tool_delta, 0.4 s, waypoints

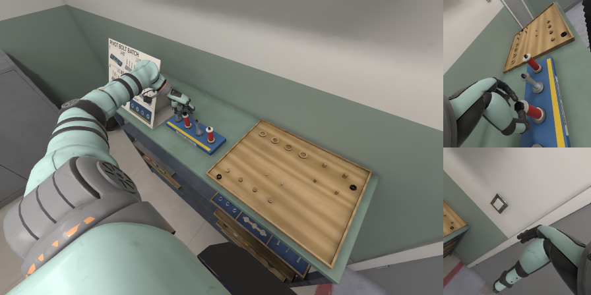R 506 74 -24, 0 100 0, 64 0 76, 81, tips 13 -10 103, 18 89 104, 3 90 105. L -180 489 585, 0 100 1, -100 0 4, 13, tips 15 -21 91, 15 -55 91, 6 -37 54. Base. Head 40 47. Camera 581, -4 77 63, 100 6 0

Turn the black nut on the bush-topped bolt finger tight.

R500500500 L498502500499501439501t500500499i499498500m499500507 B500500500
